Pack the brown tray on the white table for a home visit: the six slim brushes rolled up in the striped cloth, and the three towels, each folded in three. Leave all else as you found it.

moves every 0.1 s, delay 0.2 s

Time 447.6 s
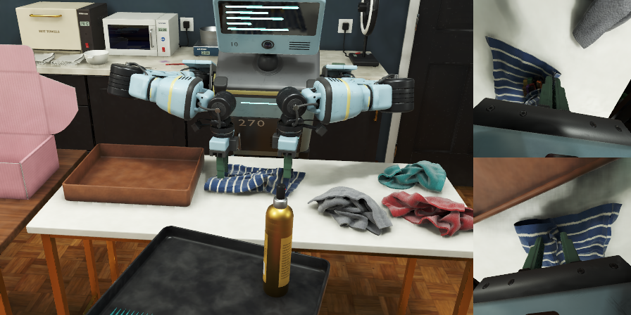C525 R493663564500600500523500597032e421597590 L539653546500600500477500403003e614599564

hold
R500501500500500500497
hold
R500500500500500500497
hold
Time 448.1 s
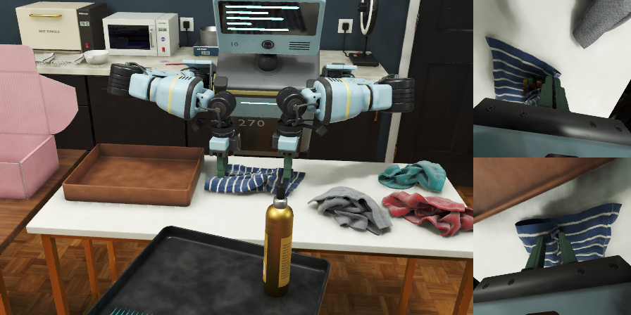C525 R493663564500600500523500597026e421597590 L539653546500600500477500403003e614599564

R500501500500500500497
hold
R500500500500500500497
hold
R500501500500500500497
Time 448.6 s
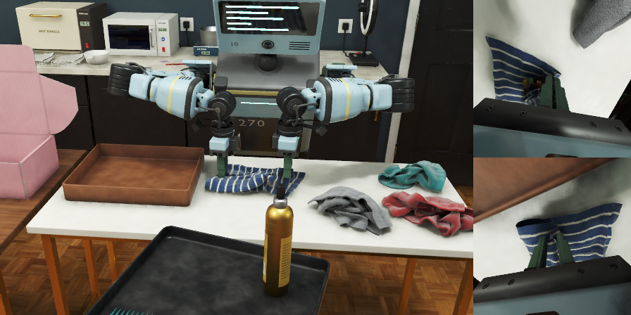C525 R493663564500600500523500597020e421597590 L539653546500600500477500403003e614599564

hold
R500500500501500500497
hold
hold
hold
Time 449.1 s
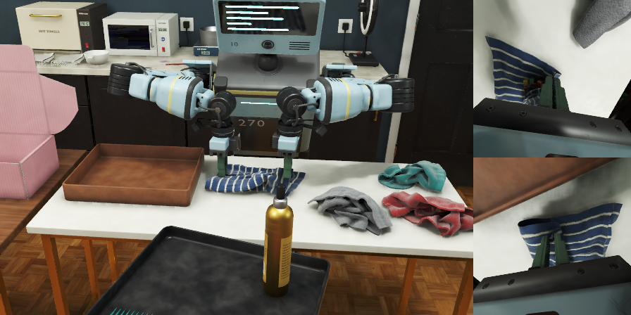C525 R493663564500600500523500597011e421597590 L539653546500600500477500403003e614599564

R500501500500500500497
hold
R500500500500500500497
hold
hold
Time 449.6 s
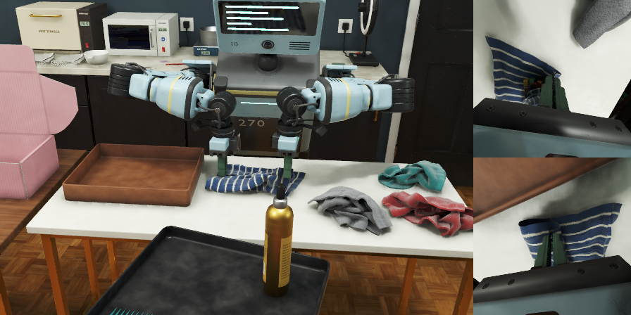C525 R493663564500600500523500597006e421597590 L539653546500600500477500403003e614599564

hold
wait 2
R500499500
R499497499 L500499500
R499495498
R498492498 L501498500
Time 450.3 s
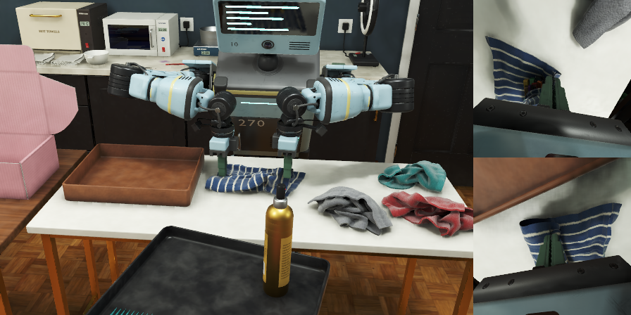C525 R493662564500600500523500597002e421597590 L539653546500600500477500403003e614599564

R497490497 L501498500
R497488496 L500497500
R496488494 L500497499
R495489493 L500496499
R494490492 L500496499e501494502
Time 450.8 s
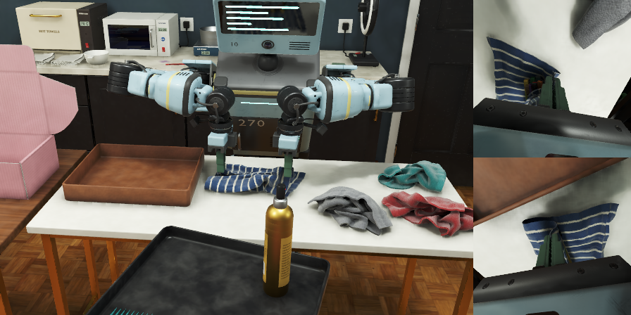C525 R492658563500600500523500597002e421596591 L539652546500600500477500403003e615598565

R494490491 L500496498
R494490490 L501495498
R494490490 L501495498
R494491491 L501496499
R495493492 L500497499
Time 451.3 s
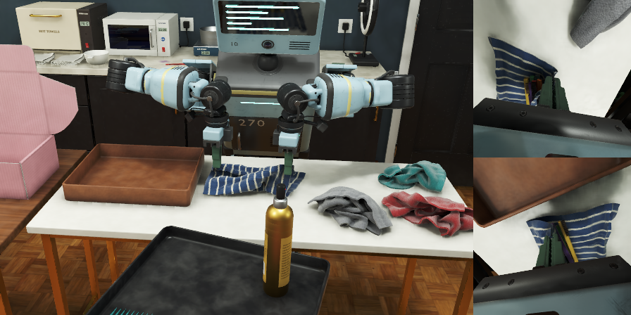C525 R489652558500600500523500597002e420594592 L539650546500600500477500403003e614596565

R497495494e500495502 L500497499
R498497497
L500499500
R500500499
hold
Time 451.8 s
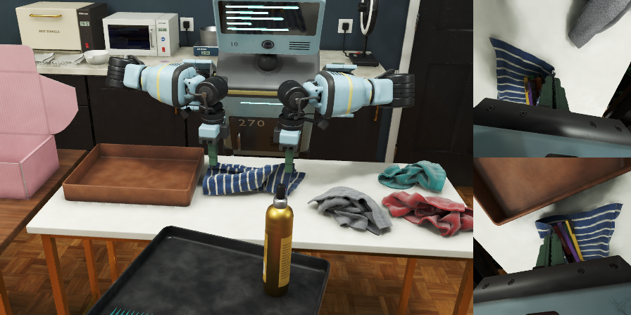C525 R487649555500600500523500597002e420592593 L540648545500600500477500403003e614596565

hold
hold
hold
hold
R499500498 L500501499
R499499496 L500501497
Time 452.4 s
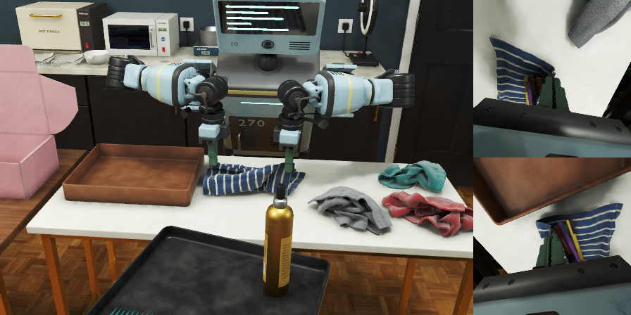C525 R487649554500600500523500597002e420592593 L540648545500600500477500403003e614596565

R498499493 L499502494
R497499490 L499502492
R496499486 L498503491
R496498484 L498503489
R496499483 L498504488
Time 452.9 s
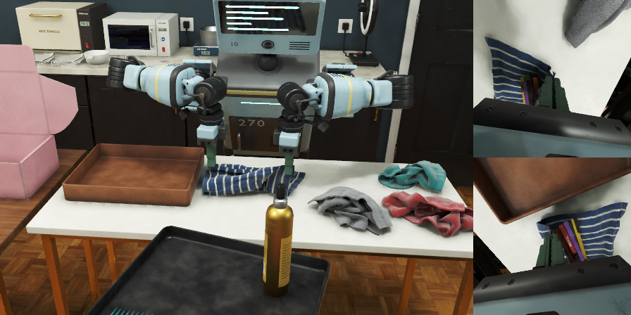C525 R486648551500600501523500597002e420593592 L539649542500600500477500403003e613596565

R496500484499500500500 L498504489
R497503485 L498506489
R497505486 L498507490
R497508486 L498509491
R498510487e505502496 L498510491
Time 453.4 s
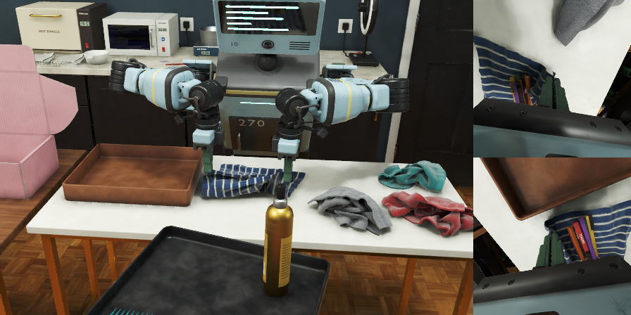C525 R484649542500600500523500597002e422595590 L538651536500600500477500403003e611599563

R498512488 L498511491
R499512488 L498511492
R498512488 L498510492
R498512489 L498510493e496502499
R499512491 L498510494
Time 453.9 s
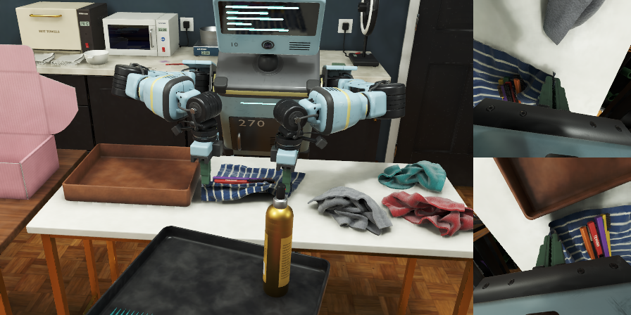C525 R483655535500600500523500597002e425597587 L537657532500600500477500403003e608602562

R500513493 L498509495
R500512494 L499509497
R499512495 L500510498
R499512496 L500510498
R500512496 L499509498
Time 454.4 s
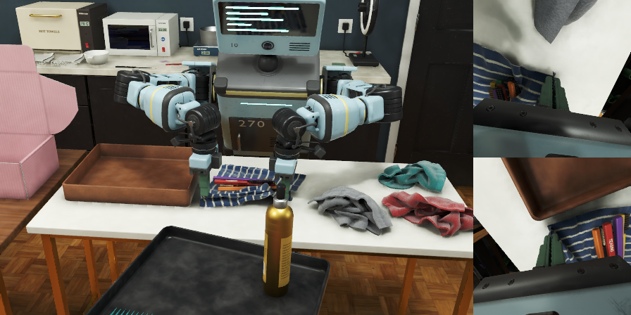C525 R482661531500600500523500597002e427601585 L536662529500600500477500403003e606604561

R500511497 L499508498
R500509497e502500499 L500507498
R500506498e501501499 L500505499
R500503498e500501500 L500503499
hold
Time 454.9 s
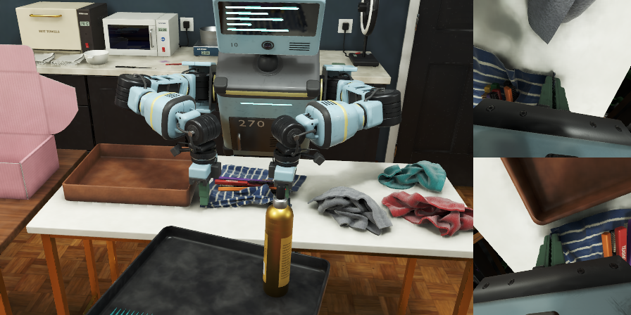C525 R482667529500600500523500597002e427604584 L535666528500600500477500403003e606607561

hold
R501500500
hold
hold
hold
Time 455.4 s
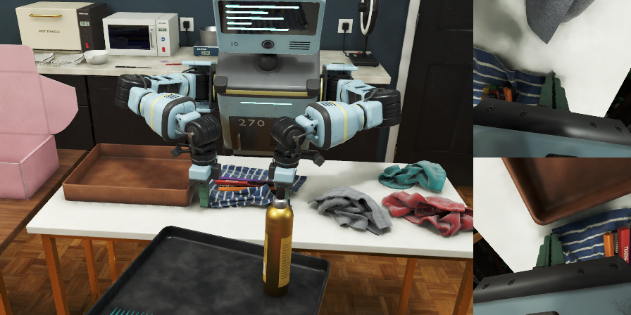C525 R482668529500600500523500597002e428604584 L535667528500600500477500403003e606607561

hold
hold
R500500500500500500506 L500500500500500500510
L500500500500500500505
hold
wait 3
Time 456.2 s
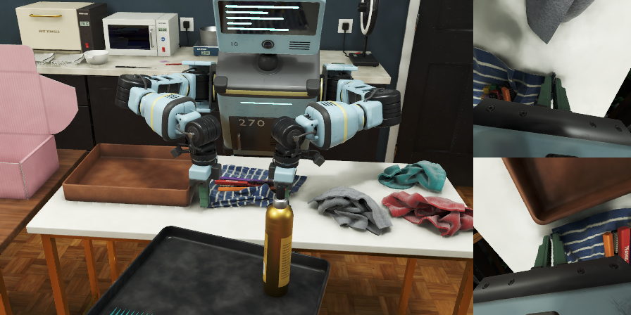C525 R482668529500600500523500597006e428604584 L535667528500600500477500403006e606607561

R500500500500500500507 L500500500500500500506
L500499500
hold
hold
hold
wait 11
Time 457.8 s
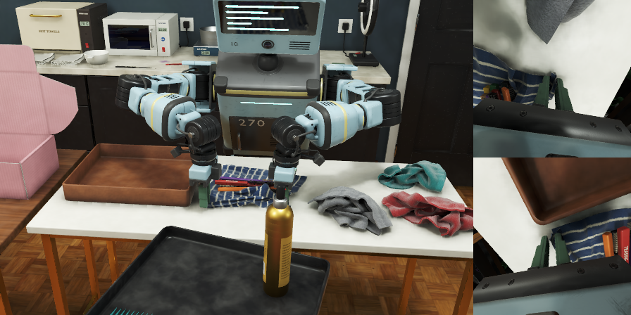C525 R482668529500600500523500597013e428604584 L535667528500600500477500403012e606607561

hold
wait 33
R500499500500500500503 L500500500500500500504
R500498500 L500499500
R500496500 L500497500
R500493501 L500493500
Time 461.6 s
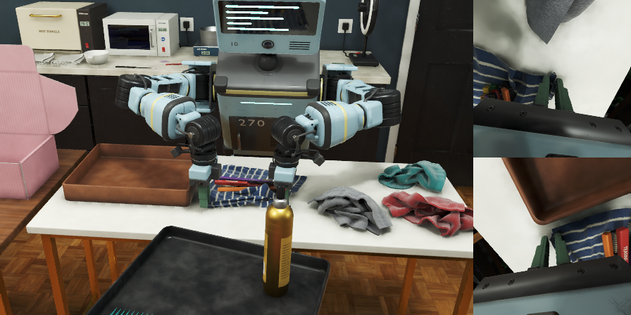C525 R482668529500600500523500597015e428604584 L535667528500600500477500403016e606607561

R501489502 L501489501
R501485503 L501485502
R502483505500500500503 L501482504500500500503
R503482510 L502481508
R505482515500500500505 L503482512
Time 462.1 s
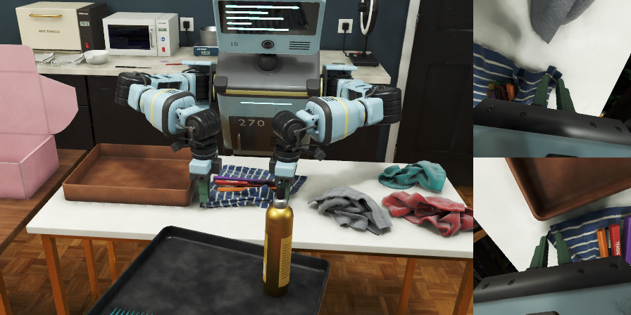C525 R482663530500600500523500597016e427602584 L536662528500600500477500403016e606605561

R506482520e495487507 L503483516
R507484524501500500507e494487508 L504484519500500500504e509487505
R508484526e493488509 L504484520
R508486527 L504485520
R508489527 L504488521
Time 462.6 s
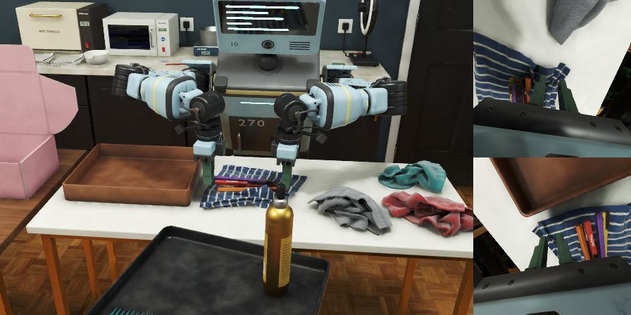C525 R485653539500600500523500597023e425596588 L537653535500600500477500403023e610599563

R509492528 L504491522
R510495529 L503495524
R509497530e495494506 L503498524
R509499530e497492506 L503499524e507493504
R509500528 L502500523
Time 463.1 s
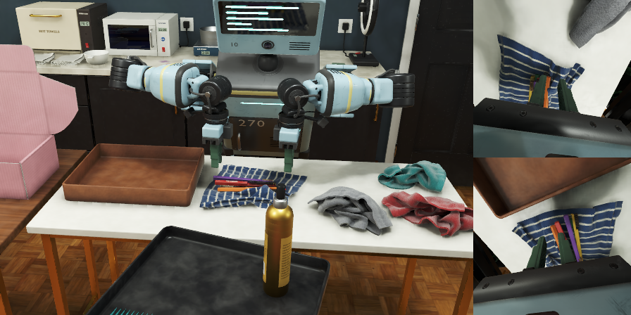C525 R490648554500600500523500597023e422592591 L540647547500600499477499403023e615595565

R508501525 L502500520
R506501519 L502500515
R504500513 L501500510
R503500508 L500500506
hold
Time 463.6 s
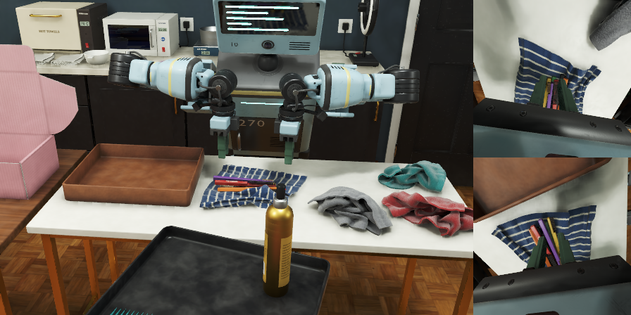C525 R494648567500600500523500597023e421590593 L541647558500600500477500403023e618593567

hold
L500500500
hold
R500501502 L501501502
R501503505 L501503504
R502506510 L502506507
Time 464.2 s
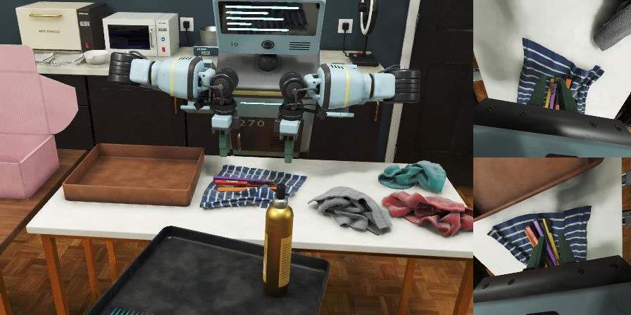C525 R495648569500600500523500597023e421590593 L541647560500600500477500403023e618593567

R504509516 L504510511
R505513522e500499500 L506513515
R506516526e502499499 L506515519
R506517527e503502497 L506517520
R506517526e504502496 L506518518
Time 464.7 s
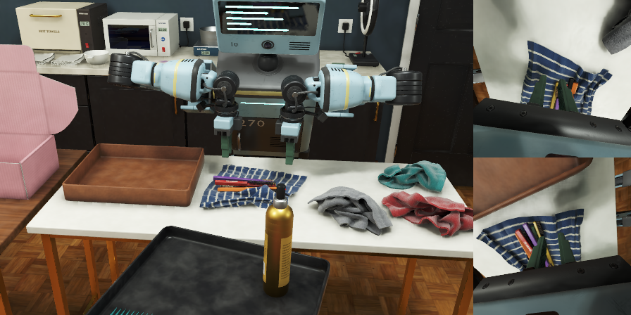C525 R497652576500600500523500597023e421590593 L543651565500600500477500403023e621595567

R505517521 L505518516
R504517517 L504517514
R503516513 L503516512
R502514510 L502514509e500503499
R501511506 L501510506
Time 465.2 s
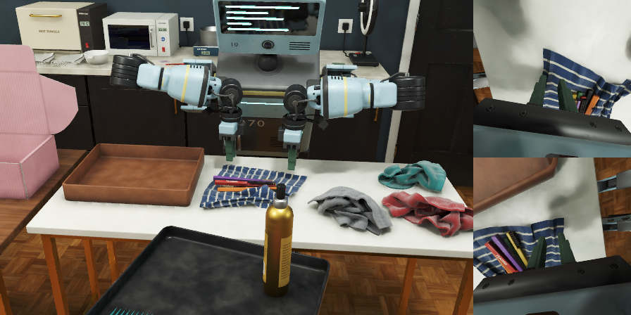C525 R499661589500600500523500597023e424591591 L546660574500600500477500403023e623599567

R501507504 L500507504
R501504502
L501502501
hold
L500500500
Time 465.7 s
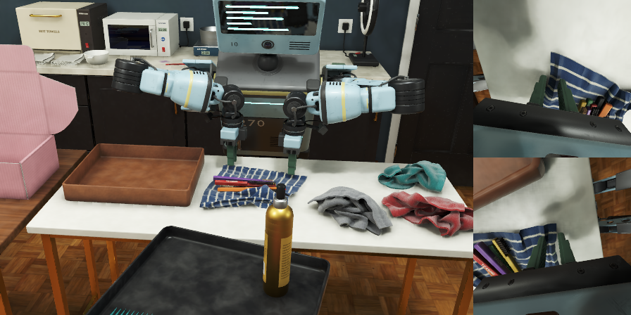C525 R500666592500600500524500597023e425593589 L547665577500600500477500403023e623600567

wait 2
R500501500 L500501500
R500503501 L500502500
R500504501 L500504500
R500505501 L500505500
R500506501 L500506500
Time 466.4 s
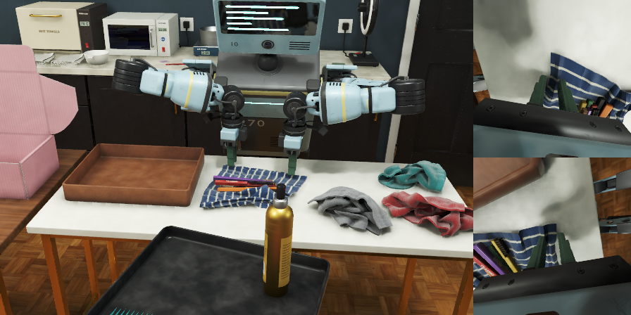C525 R500667592500600500523500597023e425594588 L547666577500600500477500403023e623600567

R500506501 L500506500
R500505501 L500506500
R500504501 L500505500
R500503500 L500503500
R500502500
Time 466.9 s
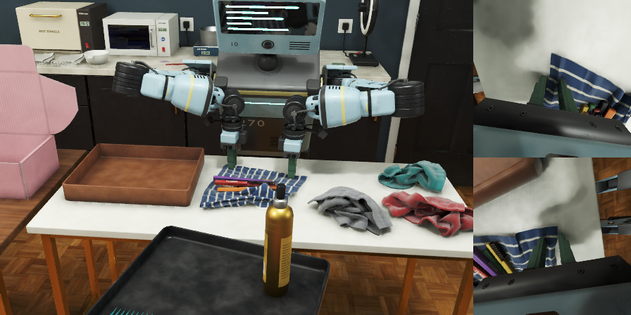C525 R500669593500600500523500597023e426595587 L547669577500600500477500403023e623602566

hold
L500501500
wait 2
R500502499500500500497 L500501499500500500497
L500501498
R499502498500500500497 L500501498500500500497
R499502497501500499500 L500501498502500500497
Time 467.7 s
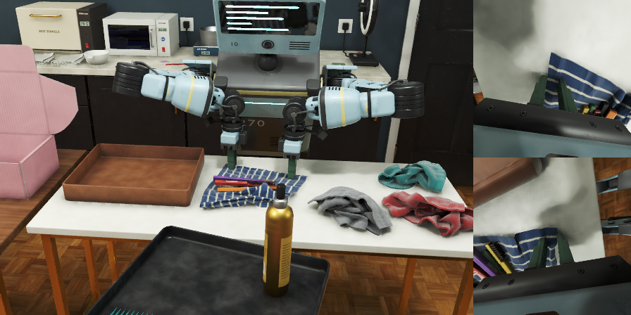C525 R500670593500600500523500597020e426596587 L547669577500600500477500403020e623603566

R500501498507500498500 L499500498507500499500
R500500498513500497497 L499499498513500497497
R499500498516500496500e491510503 L500499498516500496500
R499500498516500496500 L500499499516500496500e494508496
R499500498515500496500 L500500499515500497500
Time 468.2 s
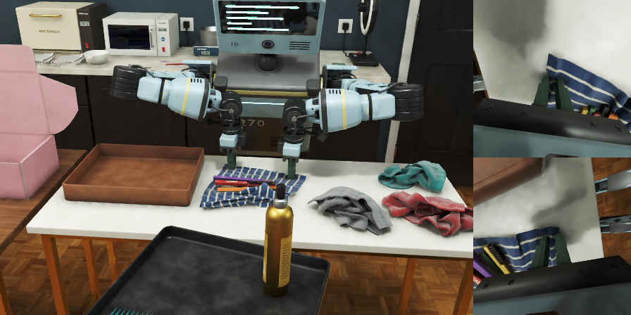C525 R500669592503599512523487596013e424598588 L547669576503599512477513404013e622604565

R499500497514500497497 L500500498514500497497
R499501497510500498500 L500501497510500497500
R499502497506500499497 L500502497506500498497
R499503497503500499500 L500503497
L500502497501500500497
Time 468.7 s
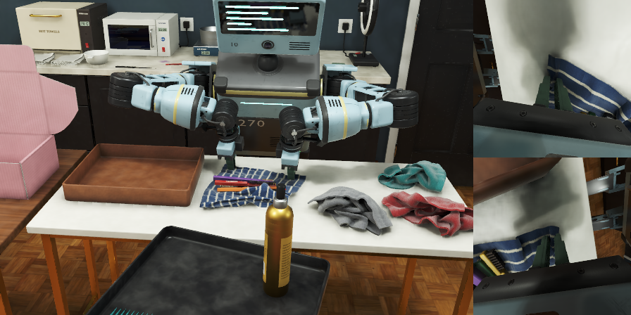C525 R500669591508593535522465591006e421604588 L546668575508593535478536409005e619608564

R500503498
R500503498500500500497 L500502499
hold
hold
R499500499 L500500498499500500507
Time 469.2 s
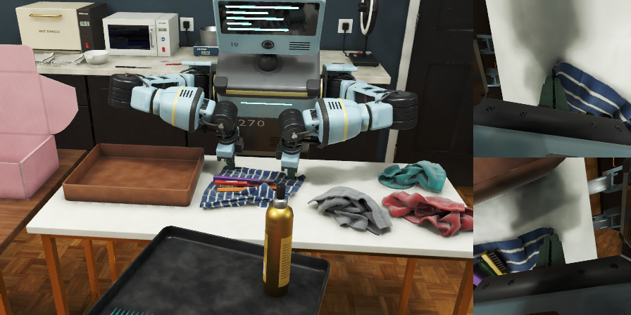C525 R500669590509593536521463590002e421605588 L546668575509593537478538410002e618609563

R499496497 L500498498
R499491495 L499494497
R499485494 L499489496e499491501
R498482493 L498487494e498489501
R497480491501500500500 L498486492501500499500
R497481487 L497486491
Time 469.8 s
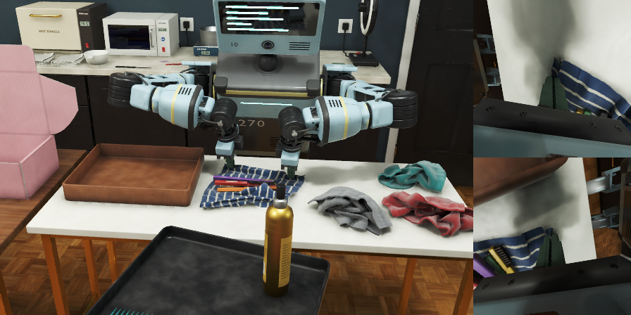C525 R499665588509593536521463590002e421603588 L546665573508593536478537410002e618608563

R496482485502500500500 L497487490502500500500
R496483484502500500500 L497489489502500500500
R495485483502500499500 L497490488502500499500
R495488482503500499500 L496491488503500499500
R494491480504500500500 L496493487503500499500
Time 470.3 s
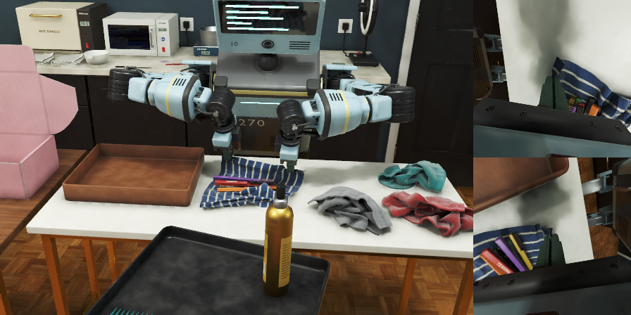C525 R498655581509592538521460589002e421600589 L544658568509592539478540411002e615605563

R494493479504500500500e506500496 L496495486504500499500
R494495479504500499500e506500496 L496497485504500499500
R494498478504500499500e506504495 L496499485504500499500
R494501479504500499500e507506494 L496500486504500499500
R494505479504500499500e507507494 L496502486505500498500
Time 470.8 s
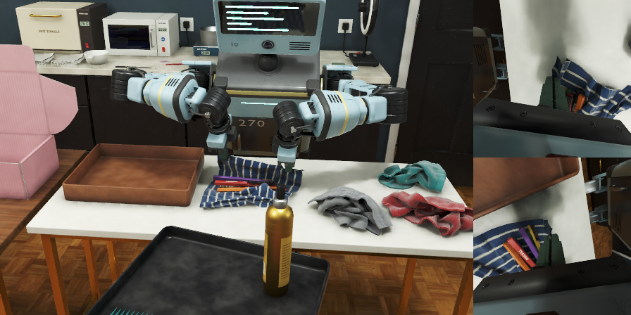C525 R494650570511589545521454586002e423600587 L542655561511589545479546414002e609605562

R494507480505500499500e509506493 L496502487504500498500
R495510481505500499500e510510491 L496504488504500499500
R496513483504500499500e510511492 L497506489505500499500
R497513485504500499500 L498507490505500499500
R497510487503500500500 L498504492503500499500
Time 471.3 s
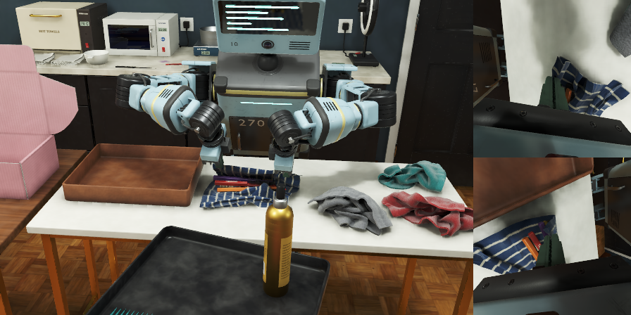C525 R491653559513584552520446582002e428604583 L539655554512585552480553418002e602608560

R497508491502500500500 L498503495502500499500e492500500
R498505494501500500500 L499502496e493496500
R499502497 Le496496500
hold
hold
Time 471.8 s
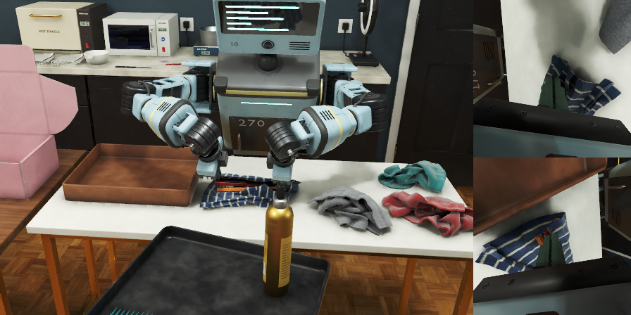C525 R490658553514581557519442579002e432608581 L538658550514581557481559421002e596609560

hold
R500501499501500500500 L500501499501500500500
R499501498 L500501498
R499502496501500500500 L499502496501500500500
R498502494501500499500 L499503494501500500500
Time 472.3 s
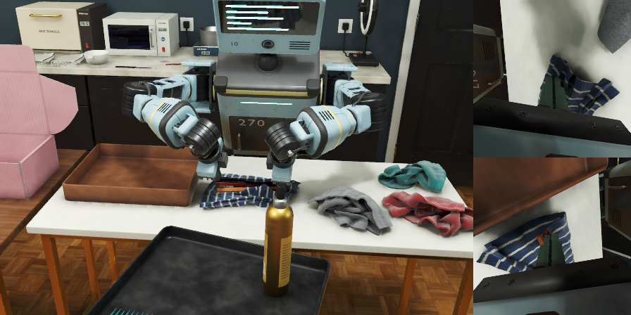C525 R490658553514581557519441578002e432609580 L538658549514581557481559421002e596609560

R498503493502499499500 L498504493502500499500
R498503493 L498504493
R499502495501500500500 L499503495
R499501498 L500501497501500500500
hold
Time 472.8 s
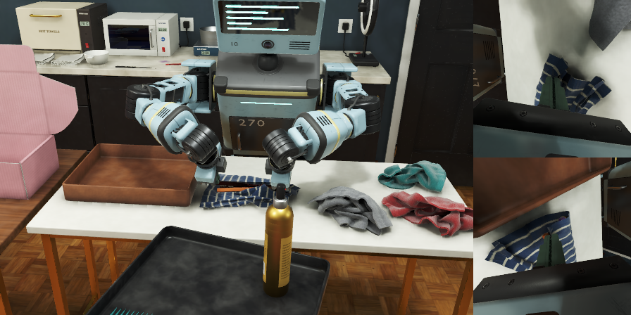C525 R489660550514579559518439577002e435610579 L537660546514579559482561423002e592611559

hold
R500500499
hold
hold
R500499500501500500509 L500500499500500500510
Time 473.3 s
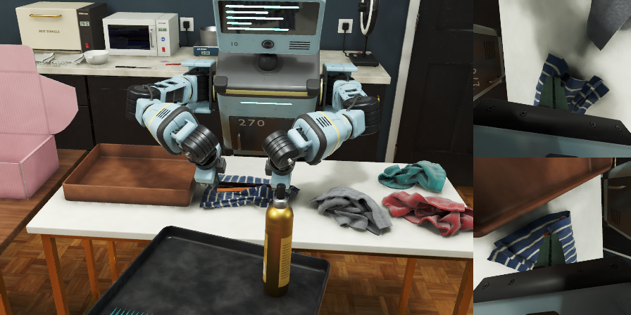C525 R489660549514579560518439577002e435611579 L537660546514579560482562423002e591612559

R499498499501500500513 L500499499500500500513
R499498498500500500500 L499497498
R500497498 L499497498
R500497497 L499497497e496494501
R499497496 L499497496e494492501
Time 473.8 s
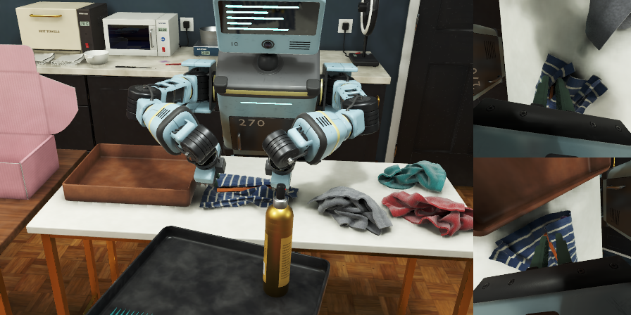C525 R489659549514579560518438577015e436611579 L537659545514579560482562424015e590612559

R499498497 L499497496
hold
hold
hold
R500500497499500500500 L500500498498500500500
R499499494497500501500 L499499495497500501500
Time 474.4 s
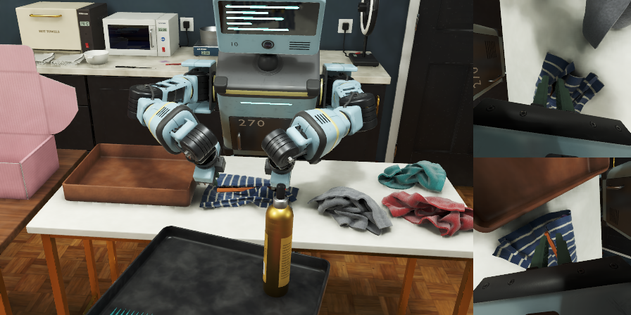C525 R488658547514579560518438577015e437610578 L537658543514579560482562424015e588610560

R498497491495500502500 L499497492495500501500
R498496488492500502500 L498496489492500501500
R498496485489500502500 L497496486489500502500
R498498483487500503504 L497498484487500503504
R498501482486500503500e498488503 L498500484486501504500
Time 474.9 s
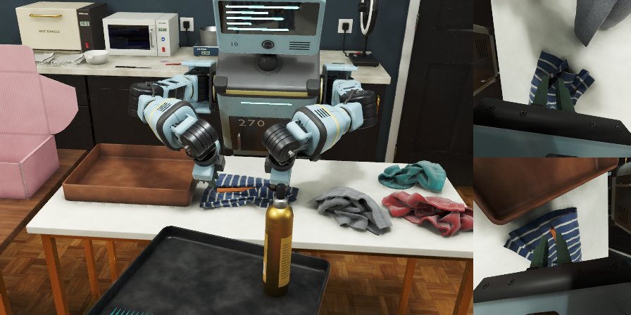C525 R488657543512584552520446582015e438609578 L536657539513584552481554418015e588608560

R499503482484500503500 L498502484484501504500
R499504482483500504500 L498503485483500504500
R498505483483500504504 L497503486483500504504
R498505485485500503500 L499503487485500503500e513489503
R499504487488500503500 L499503489488500503500
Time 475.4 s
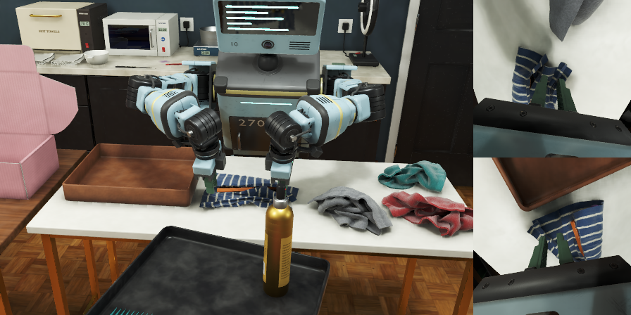C525 R487658533506596526522473594023e436603580 L535657531506596526477527406023e594603561

R500502490491500502500 L499501492491500502500
R500501494494500501500 L499501495494500501500
hold
R499500499
hold
